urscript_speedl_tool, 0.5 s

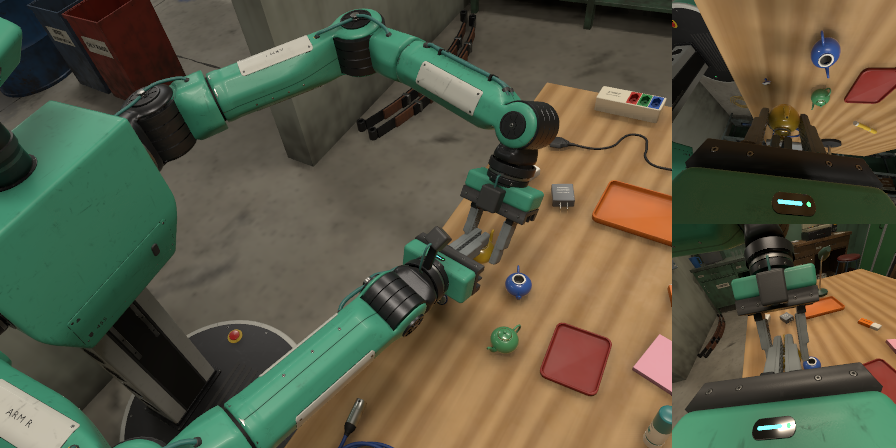R 92 670 534, 67 28 68, 71 0 -70, 4. L 98 704 540, -39 83 -40, 72 0 -70, 44. Camera 829, -15 73 66, 98 20 0

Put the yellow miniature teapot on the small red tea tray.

speedl(in_tool([-0.007, 0.000, 0.002, 0.00, 0.00, 0.00]), a=5) # right
rq_move(217) # right
speedl(in_tool([0.000, 0.000, 0.000, 0.00, 0.00, 0.00]), a=5) # left
rq_move(176) # left
